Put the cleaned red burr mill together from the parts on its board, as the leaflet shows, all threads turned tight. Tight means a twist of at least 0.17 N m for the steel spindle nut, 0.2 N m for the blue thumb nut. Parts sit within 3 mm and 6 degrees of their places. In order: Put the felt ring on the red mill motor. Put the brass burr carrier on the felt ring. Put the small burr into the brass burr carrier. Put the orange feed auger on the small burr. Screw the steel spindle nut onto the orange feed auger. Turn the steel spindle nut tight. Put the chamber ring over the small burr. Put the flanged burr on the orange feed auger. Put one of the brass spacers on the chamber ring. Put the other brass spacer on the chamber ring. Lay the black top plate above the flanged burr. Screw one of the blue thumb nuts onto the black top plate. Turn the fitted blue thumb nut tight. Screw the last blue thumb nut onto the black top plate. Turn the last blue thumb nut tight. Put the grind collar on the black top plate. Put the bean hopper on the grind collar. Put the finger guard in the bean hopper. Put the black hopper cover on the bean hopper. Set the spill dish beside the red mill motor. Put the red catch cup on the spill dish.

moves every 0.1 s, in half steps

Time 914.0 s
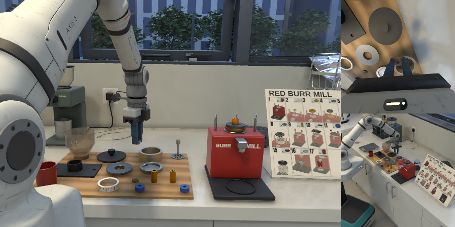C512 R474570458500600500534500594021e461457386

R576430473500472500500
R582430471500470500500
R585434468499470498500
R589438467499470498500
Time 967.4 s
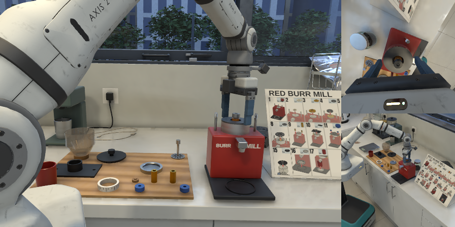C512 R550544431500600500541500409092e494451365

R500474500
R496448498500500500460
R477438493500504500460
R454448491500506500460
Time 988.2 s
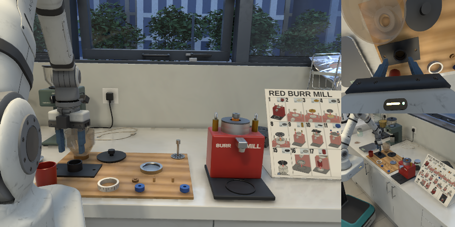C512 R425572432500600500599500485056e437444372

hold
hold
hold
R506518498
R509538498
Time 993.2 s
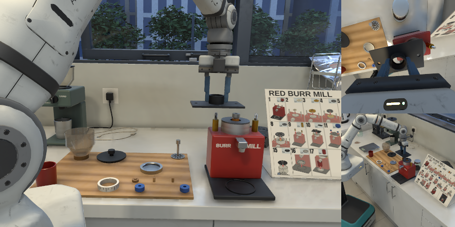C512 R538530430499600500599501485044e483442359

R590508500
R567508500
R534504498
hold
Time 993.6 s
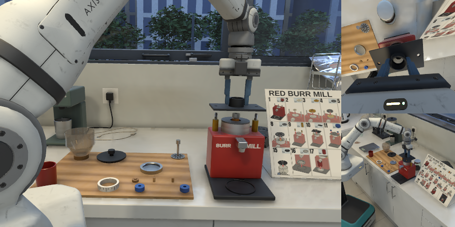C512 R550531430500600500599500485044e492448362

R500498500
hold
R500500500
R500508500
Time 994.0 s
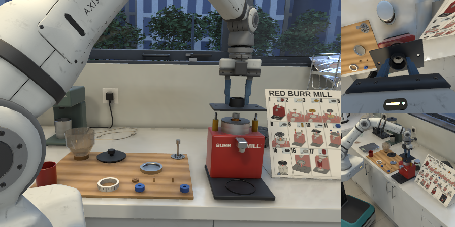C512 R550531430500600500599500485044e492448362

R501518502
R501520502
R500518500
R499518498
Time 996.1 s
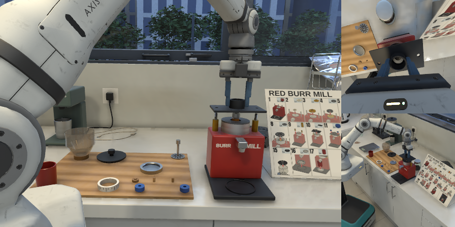C512 R550533430500600500599500485044e492449363

R498516501
R500518500
R500522500
R500520500
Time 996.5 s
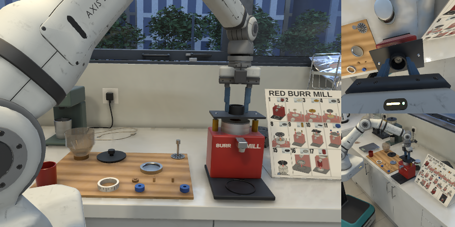C512 R550538430500600500599500485044e493450364

R500516500
R499508498
hold
hold
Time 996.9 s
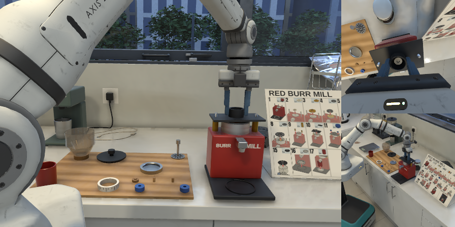C512 R550539430501600500599499485044e493450364

R499488498
R499470498
R500458500
R500458500
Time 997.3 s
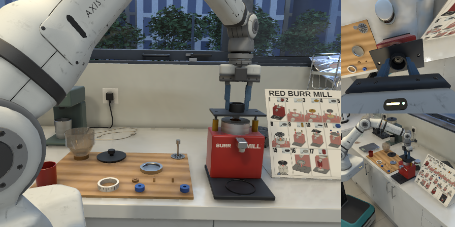C512 R550534430500600500599500485044e493449363

R500476500
R500492500
hold
hold
R500508500
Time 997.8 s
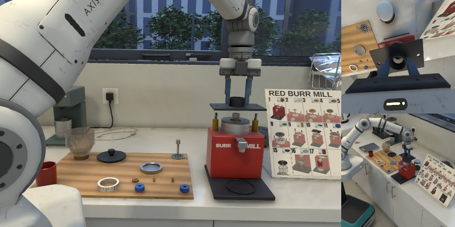C512 R550531430500600500599500485044e492448363

R500518500
R500520500
R500516500
R499518498
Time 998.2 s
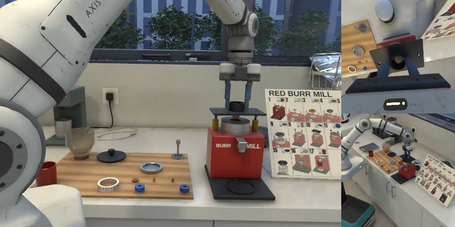C512 R550535431500600500599500485044e493449363

R499522498
R498522501
R500516500
R500508500
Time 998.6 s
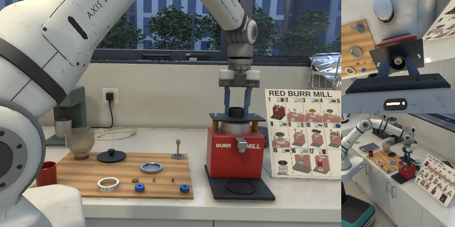C512 R550539431501600500599499485044e493450364

hold
hold
R499488498
R499470498
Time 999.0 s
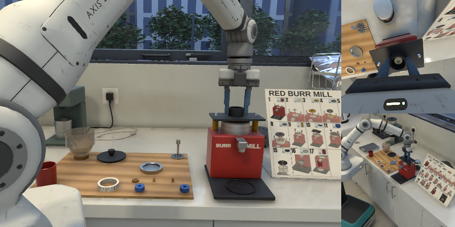C512 R550538430500600500599500485044e493450364

R500456500
R500458500
R500476500
hold
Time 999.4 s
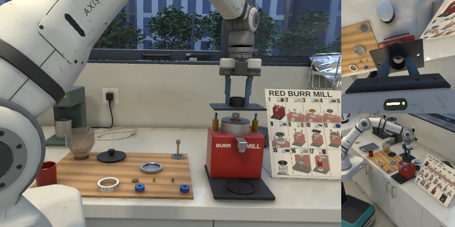C512 R550531430500600500599500485044e492448363

hold
R499512498
R499524498500502503500
R502524499
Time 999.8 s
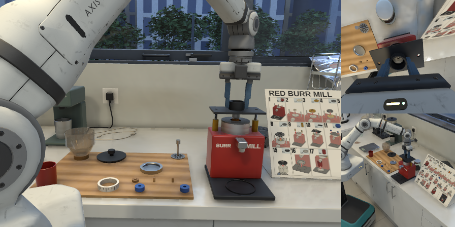C512 R550534430499600500599501484044e493449363

R502520499500500500500
R499516498
R497514500
R500510500
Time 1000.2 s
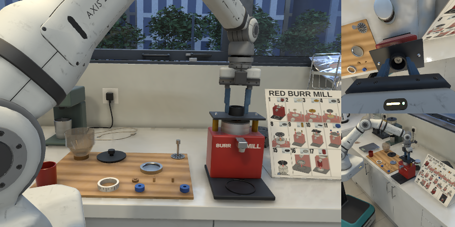C512 R550538430499600500599501484044e493450364

hold
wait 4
R500500500
R498502501
R498506501
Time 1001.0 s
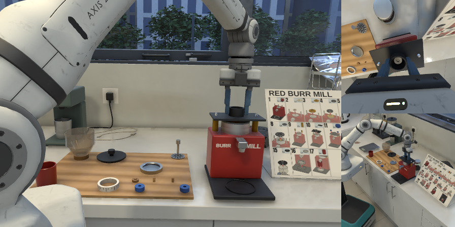C512 R550539430499600500599501484044e494450364

R500508500
R500508500
hold
hold
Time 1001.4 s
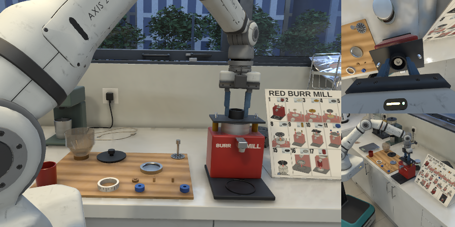C512 R550540430499600500599501484044e494451364

hold
R500500500500500500510
R500500500500500500509
hold
hold
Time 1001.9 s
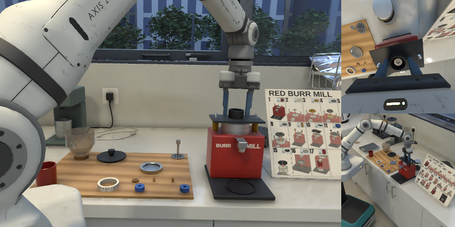C512 R550540431499600500599501484053e494451364

hold
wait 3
R499472498
R496446498500498500485
R483442491500490500500
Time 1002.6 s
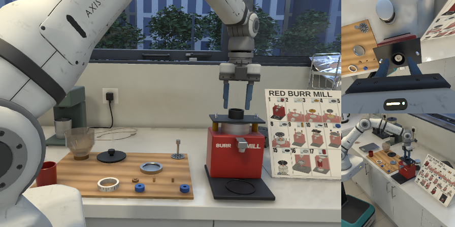C512 R549533430499600500599501486047e493449363

R465460485500480500500
R447480478500472500500
R436496474500466500500
R431510471500464500500
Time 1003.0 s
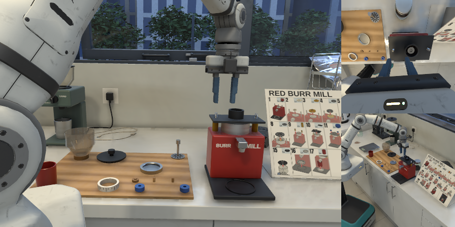C512 R537530425499600500600501508038e485442357

R427520469500462500500
R427524469500462500500
R429524472500464500500
R430526474500464500500
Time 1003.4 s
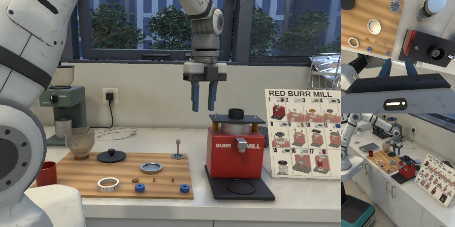C512 R522535419500600500594500535038e477435351

R432526472500464500500
R432526472500464500500
R432524472500464500500
R431526471500464500500
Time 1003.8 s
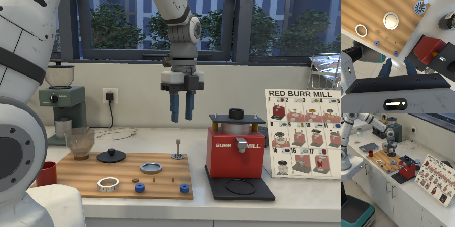C512 R507541413500600500580500560038e469431347

R431526471500462500500
R433530474498462501500
R440534476498464501500
R448544480500464500500
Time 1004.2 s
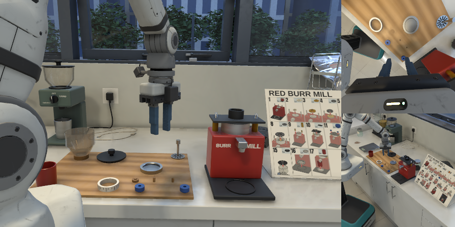C512 R493548407500600500560500580038e464429344

R455552482500464500500
R465562485500464500500
R471568490500464500500
R474572490500464500500
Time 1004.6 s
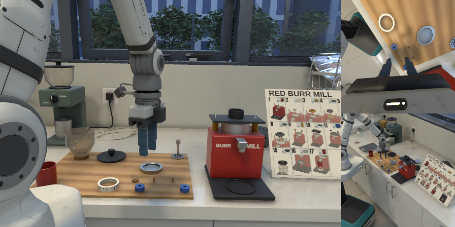C512 R486562404500600500536500593038e464431349

R476572489500464500500
R478564489500468500500
R482552494500474500500
R489530496501484502500
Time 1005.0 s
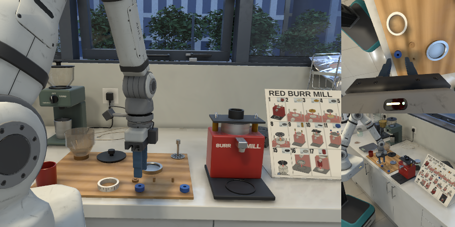C512 R481575403500600499515501599038e465436359

R496510498
hold
hold
hold
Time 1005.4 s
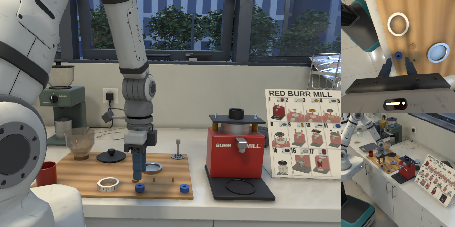C512 R481576402499600500514500599038e466437359

hold
R500516500
R498534501
R498542501499500498500
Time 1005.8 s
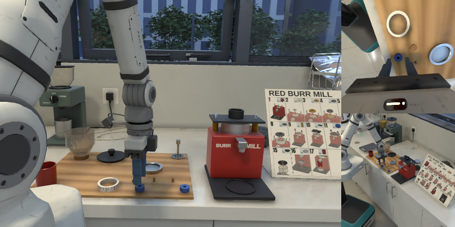C512 R481580403500600500514500599038e467439362

R500538500
R499530498
R500522500
R500512500
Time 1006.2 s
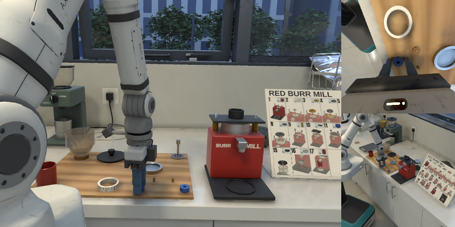C512 R481586403500600500514500599038e469443368

hold
hold
R500498500500500500478
hold
hold
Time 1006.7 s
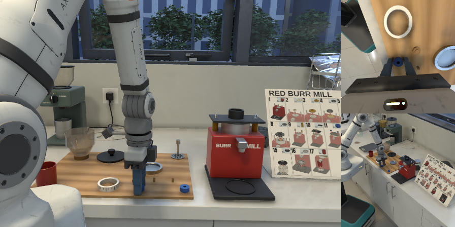C512 R481586403500600500514500599028e469443368

hold
hold
hold
R500498500
R500488500
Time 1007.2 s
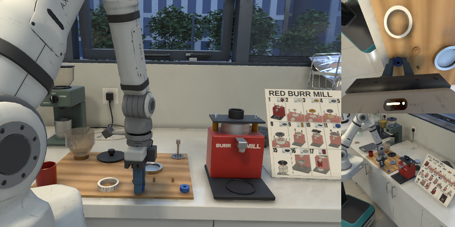C512 R481586403500600500514500599025e469443368

R500478500
R500466500
R500462500
R500476500
